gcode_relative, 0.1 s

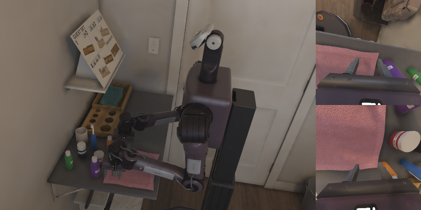R 431 -58 59, 15 -9 -99, 97 20 12, 56. L 416 140 57, 15 -9 -98, 97 20 13, 56. Base. Camera 93 1056 1160, 12 -81 -57, -98 -19 7

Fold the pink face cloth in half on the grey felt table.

T1 G91 G1 X3.8 Y1.1 Z-7.2 A-0.1 B1.5 C0.4 S56.1
T2 G91 G1 X3.7 Y1.2 Z-6.5 A-0.3 B1.3 C0.4 S55.7
